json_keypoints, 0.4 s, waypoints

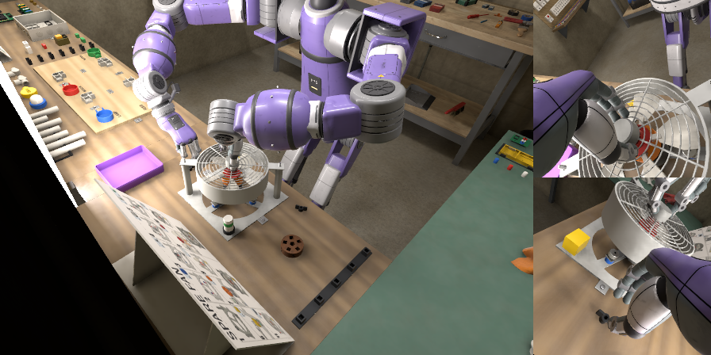R 452 -131 60, 0 0 -100, -10 100 0, 26, tips 15 26 124, 24 68 126, 6 68 125, -10 40 66. L 421 47 143, 2 -2 -100, 66 75 0, 39, tips 15 -20 124, 23 -73 125, 7 -74 126, -10 -40 61. Base. Camera 841 566 727, -52 -49 -70, -72 70 4
{"right": {"points": [452.0, -131.3, 180.3, 454.1, -154.5, 60.4, 449.6, -108.4, 60.3], "thumb": [15.1, 26.3, 124.3], "index": [23.9, 67.6, 125.5], "middle": [6.4, 67.6, 125.4], "ring": [-10.0, 40.3, 65.9]}, "left": {"points": [418.5, 49.2, 262.5, 440.4, 68.4, 142.4, 401.7, 24.6, 142.6], "thumb": [14.9, -20.1, 124.4], "index": [23.3, -73.1, 125.5], "middle": [6.7, -74.1, 125.5], "ring": [-9.8, -40.4, 60.9]}, "base": [0.0, 0.0, 0.000]}

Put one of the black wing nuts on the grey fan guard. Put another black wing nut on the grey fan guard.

{"right": {"points": [452.0, -131.3, 180.5, 454.1, -154.5, 60.5, 449.6, -108.5, 60.4], "thumb": [15.2, 26.1, 124.4], "index": [24.1, 67.2, 125.7], "middle": [6.4, 67.7, 125.5], "ring": [-10.0, 40.6, 65.7]}, "left": {"points": [407.1, 66.9, 317.6, 426.1, 81.3, 197.6, 392.3, 47.5, 197.7], "thumb": [14.9, -25.1, 124.4], "index": [23.3, -68.1, 125.5], "middle": [6.7, -67.9, 125.5], "ring": [-9.8, -40.2, 65.8]}, "base": [0.1, 0.1, 0.000]}
